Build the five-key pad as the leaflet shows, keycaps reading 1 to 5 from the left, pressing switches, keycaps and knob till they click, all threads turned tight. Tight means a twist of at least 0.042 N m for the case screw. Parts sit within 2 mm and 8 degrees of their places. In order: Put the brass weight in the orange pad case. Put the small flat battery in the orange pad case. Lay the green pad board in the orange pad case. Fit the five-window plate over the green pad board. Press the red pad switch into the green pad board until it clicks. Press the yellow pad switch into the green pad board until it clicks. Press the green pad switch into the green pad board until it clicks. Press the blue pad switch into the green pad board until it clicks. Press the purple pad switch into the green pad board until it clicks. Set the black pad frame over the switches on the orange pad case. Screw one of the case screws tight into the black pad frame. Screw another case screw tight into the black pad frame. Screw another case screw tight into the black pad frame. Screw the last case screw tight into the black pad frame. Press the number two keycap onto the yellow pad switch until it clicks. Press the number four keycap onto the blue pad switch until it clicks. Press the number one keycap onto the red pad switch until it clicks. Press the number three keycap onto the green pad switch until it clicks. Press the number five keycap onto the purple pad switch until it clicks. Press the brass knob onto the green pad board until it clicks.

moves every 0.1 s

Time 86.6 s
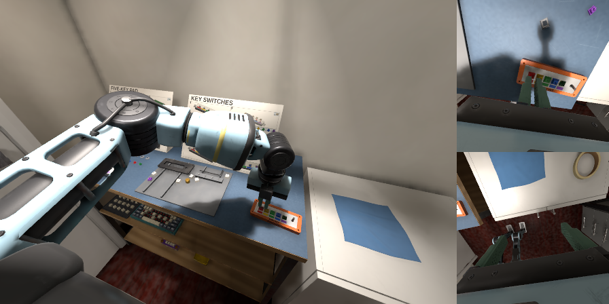C536 R614569269500600501595500467110e633517194 L527607324501600501593499463008e455533317

L451499516500495500500
L449500517500494500500
L450500517499494500500e454496500
L450500517499494501500
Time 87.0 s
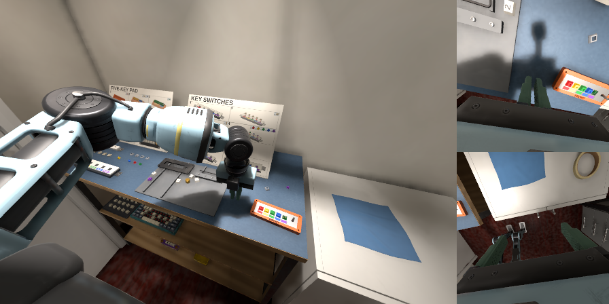C536 R614569269500600501595500467110e633517194 L504607332501600500596499471008e433531319

L450500516500494501500
L449500517500494500500
L450500517500494500500e458500491
L450500517500493501500e461499488
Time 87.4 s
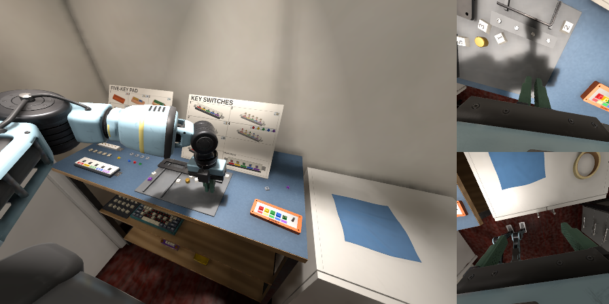C536 R614569269500600501595500467110e633517194 L482607339501600501598499480008e414531316

L450500516500493501500e462503487
L450500516500494500500e463505485
L451500517500494500500e466505483
L451500517500494501500e470504483
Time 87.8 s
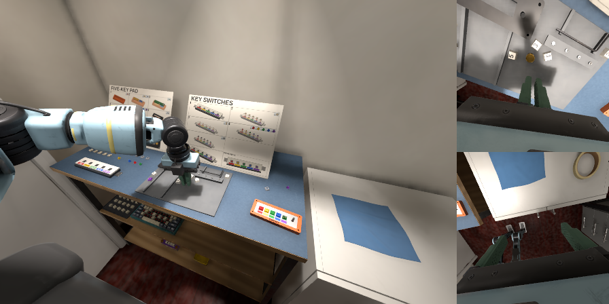C536 R614569269500600501595500467110e633517194 L460607347501600501600499490008e397533310

L450500516500494501500e472503483
L450500516500494500500
L450499517500494500500
L450501517500495501500
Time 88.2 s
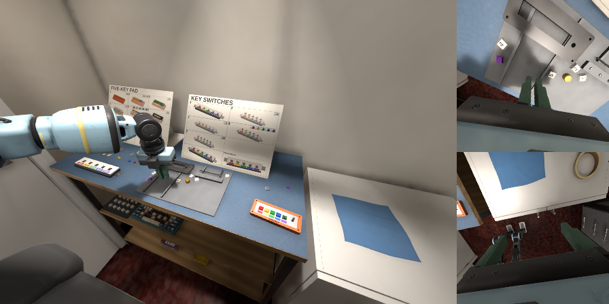C536 R614569269500600501595500467110e633517194 L437607354501600500600499499008e385536302

L452501517500495501500
L459504514500496500500e487504490
L471508510500497500500e493502494
L484508506
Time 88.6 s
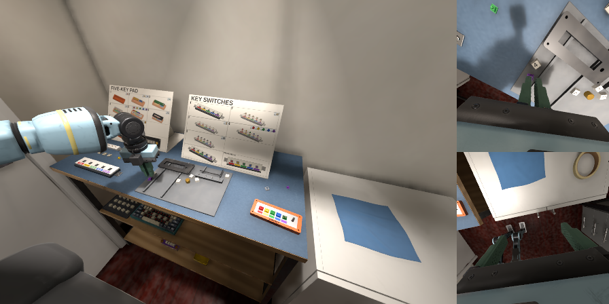C536 R614569269500600501595500467110e633517194 L422609360501600500600499505008e380538298

hold
hold
hold
hold
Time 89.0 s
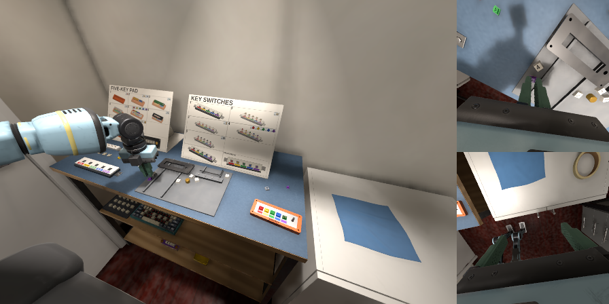C536 R614569269500600501595500467110e633517194 L421610360501600501600499504008e379538297

L500502500500499500500
L500504500500498500500
L500506500
L500507500
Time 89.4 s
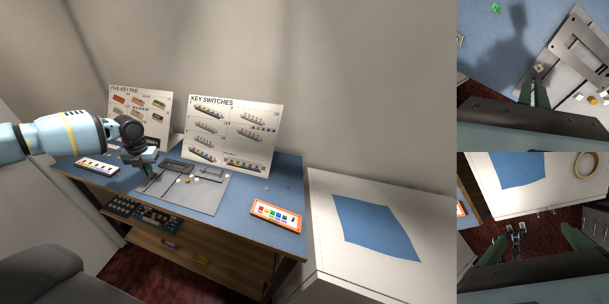C536 R614569269500600501595500467110e633517194 L421612360501600500600499506008e379539298

L500506500
L500504500
hold
hold
L500501500500500500497
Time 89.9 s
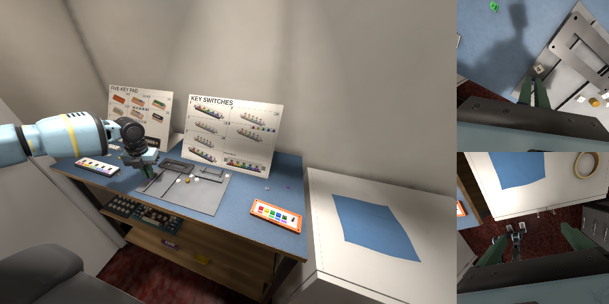C536 R614569269500600501595500467110e633517194 L421613360501600501600499506008e380539298

hold
hold
hold
L499498500500500500497
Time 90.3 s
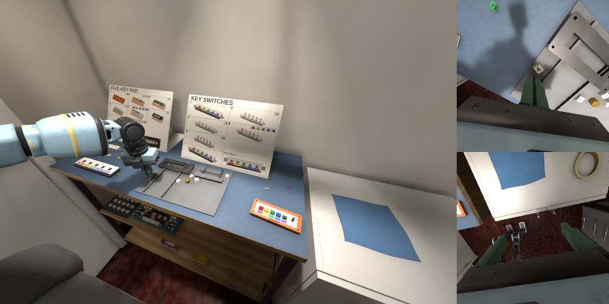C536 R614569269500600501595500467110e633517194 L421613360501600501600499506003e380539298

L499491500
L504483499
L513478496500501500505
L525482492500503500500
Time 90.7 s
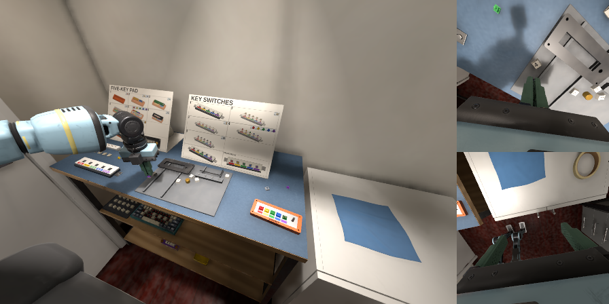C536 R614569269500600501595500467110e633517194 L423607359501600501600499506003e379538297

L538490487500505500500e512491509
L547497484500505500500e517490513
L548499484500505500500
L548500483500505500500
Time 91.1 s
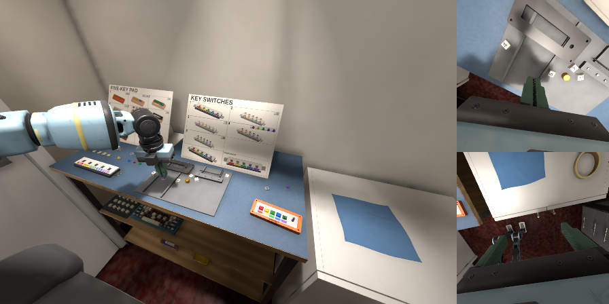C536 R614569269500600501595500467110e633517194 L442603353500600501600500498003e386534302

L548500484500506499500
L548501484499506499500e528493517
L548501484499506500500e531492517
L548500484500506500500e532494516
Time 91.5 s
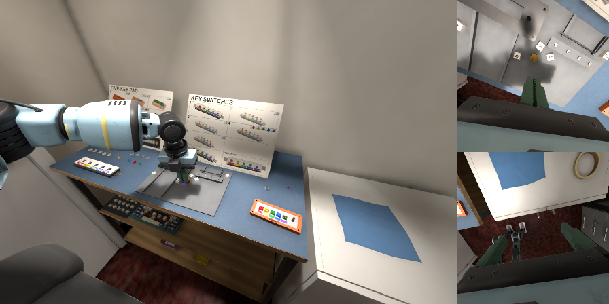C536 R614569269500600501595500467110e633517194 L464604346500600500599500489003e398531309

L548500483500506500500e533496515
L547500484500506500500e534495513
L547500484500506499500e537496512
L547501484500506499500
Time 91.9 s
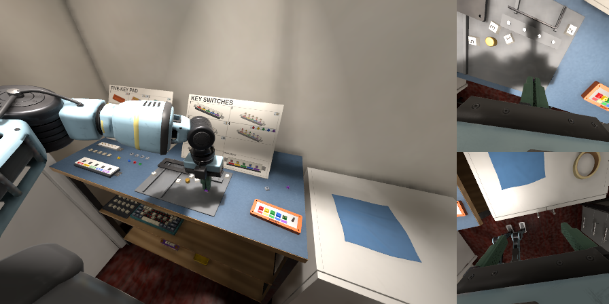C536 R614569269500600501595500467110e633517194 L485604338500600500598500480003e414529315

L548499484500506500500
L548500484500506500500
L548501484500506500500e543499505
L547500484500506499500e544498501
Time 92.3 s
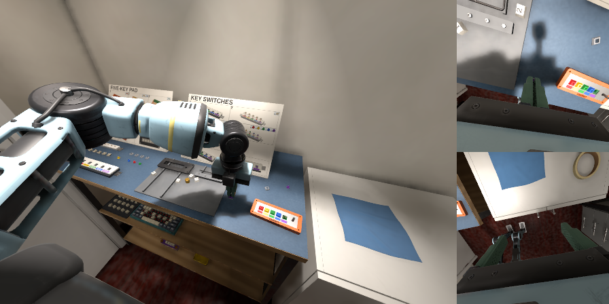C536 R614569269500600501595500467110e633517194 L506603330500600500596500471003e433529318

L547500484500505499500
L549501484500505500500
L548501484500505500500
L547500484500505500500e544502491
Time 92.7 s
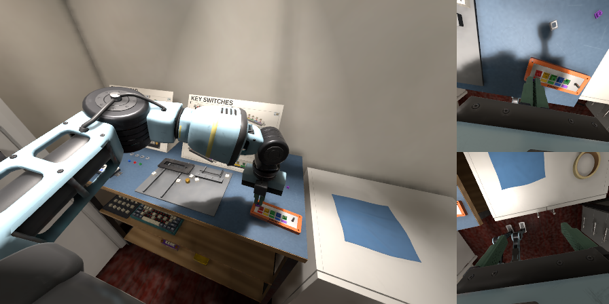C536 R614569269500600501595500467110e633517194 L528604323500600500593500463003e453532317

L547500484500505499500
L540502487501504499500
L528506491501503500500
L516505495
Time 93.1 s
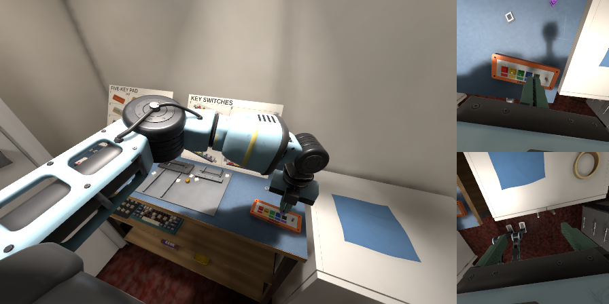C536 R614569269500600501595500467110e633517194 L545605318500600500591500458003e470534313

L506503498
hold
hold
hold
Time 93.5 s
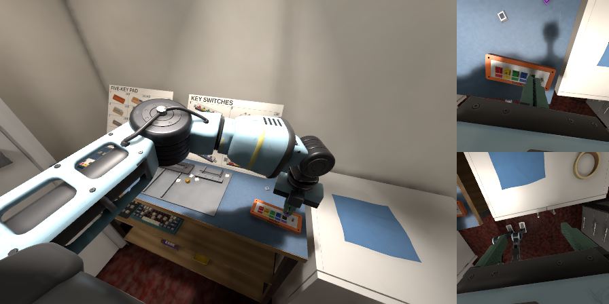C536 R614569269500600501595500467110e633517194 L546606317500600500590500457003e471535312

L499506500
L499512500
L499512500
L500508500
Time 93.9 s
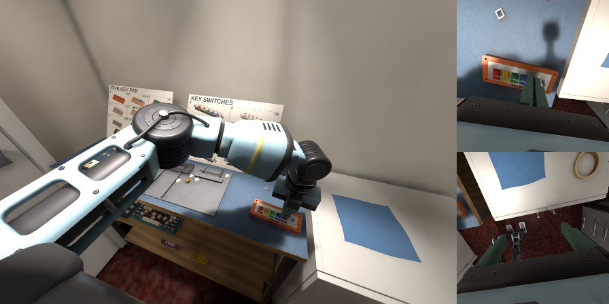C536 R614569269500600501595500467110e633517194 L546610317500600501590500457003e471537312

L500506500
L500505500
hold
hold
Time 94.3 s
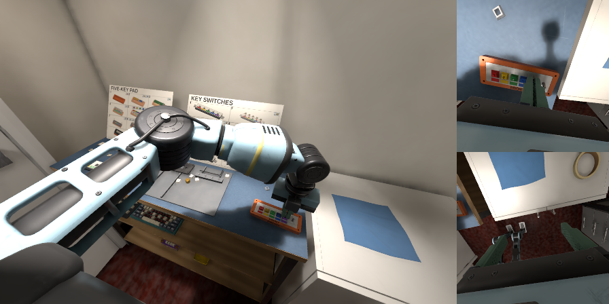C536 R614569269500600501595500467110e633517194 L546611317500600501591500457003e472538312

L500505500
L500507500
L500510500
L500513500e500505500
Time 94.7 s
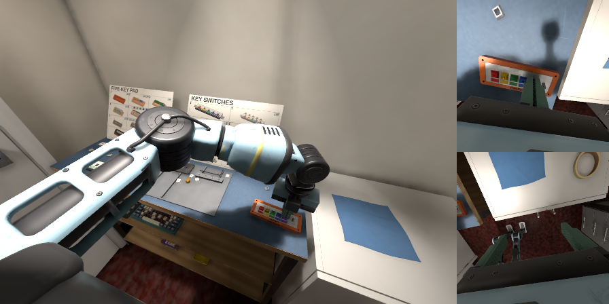C536 R614569269500600501595500467110e634517194 L546612317501600501591500458003e472539313

L499515500e501505500
L499518500e501507500
L499518500499500500500e501509501
L500517500e502507500
